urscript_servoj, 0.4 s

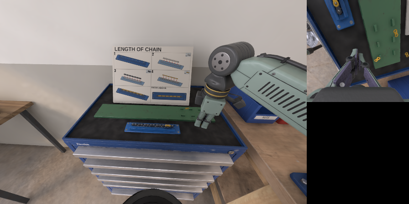R joints 103 111 -57 120 122 -102 -40, 512 -197 43, 7 -3 -100, 92 -38 7, 1. Torso joints 570. Base. Head -1 37. Camera 243 -1 354, 80 -2 -60, -2 -100 0
servoj([1.7989, 1.9407, -0.9979, 2.0990, 2.1356, -1.7853, -0.7006])
rq_move(253)
set_torso([0.570])
set_base([0.000, 0.000, 0.0000])
set_head([-0.0202, 0.6482])

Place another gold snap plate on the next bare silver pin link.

servoj([1.6440, 1.9506, -0.9938, 2.0879, 2.0422, -1.8333, -0.0251])
rq_move(254)
set_base([0.000, 0.000, -0.0001])
